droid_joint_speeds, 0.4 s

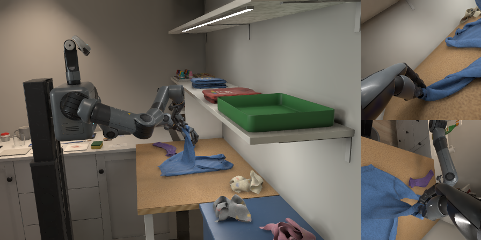R joints 64 22 -49 92 67 -80 -61, 593 94 1030, 54 -4 -84, -46 82 -34, 0, tips 18 54 120, 25 68 124, 6 64 124, -14 63 121. L joints 15 27 -2 89 42 -50 -18, 668 321 864, 28 -9 -95, -90 32 -30, 0, tips 12 -49 122, 24 -57 126, 6 -66 123, -13 -55 121. Torso joints 683. Base. Camera 320 -1634 1463, 14 97 -22, 99 -15 -4

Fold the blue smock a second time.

[-0.07, 0.01, -0.10, -0.16, -0.10, 0.18, -0.26, 1.00, 0.000, 0.000, 0.000, 0.000, 0.000, 0.000, 0.000, 0.000, 0.000, 0.000, 0.000, 0.000, 0.00, 0.00, 0.00, 0.00, 0.00, 0.00, 0.00, 1.00, 0.000, 0.000, 0.000, 0.000, 0.000, 0.000, 0.000, 0.000, 0.000, 0.000, 0.000, 0.000, 0.000, 0.000, 0.000, 0.000]
